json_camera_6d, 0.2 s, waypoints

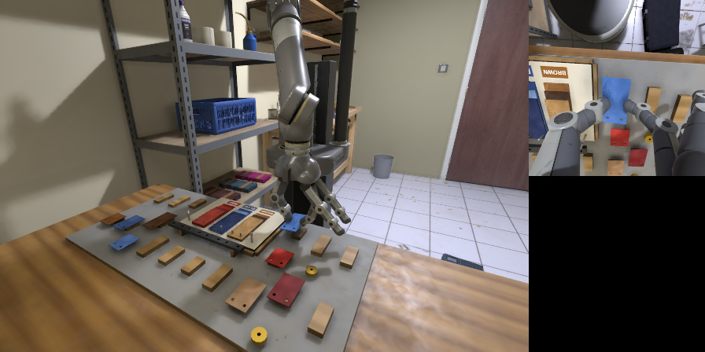R 85 107 670, 3 94 35, 85 16 -50, 21, tips 0 -23 176, 30 122 159, 0 21 178, -30 123 158. Base. Camera 408, -3 -94 -35
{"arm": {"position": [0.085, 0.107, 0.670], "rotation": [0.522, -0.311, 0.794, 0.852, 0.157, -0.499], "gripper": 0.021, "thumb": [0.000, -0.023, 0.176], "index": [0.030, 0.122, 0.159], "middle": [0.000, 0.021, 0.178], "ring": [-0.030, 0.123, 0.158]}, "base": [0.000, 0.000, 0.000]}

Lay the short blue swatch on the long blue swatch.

{"arm": {"position": [0.045, 0.087, 0.669], "rotation": [0.523, -0.320, 0.790, 0.851, 0.157, -0.501], "gripper": 0.006, "thumb": [0.000, -0.021, 0.176], "index": [0.030, 0.122, 0.159], "middle": [0.000, 0.018, 0.177], "ring": [-0.030, 0.123, 0.158]}, "base": [0.000, 0.000, 0.000]}
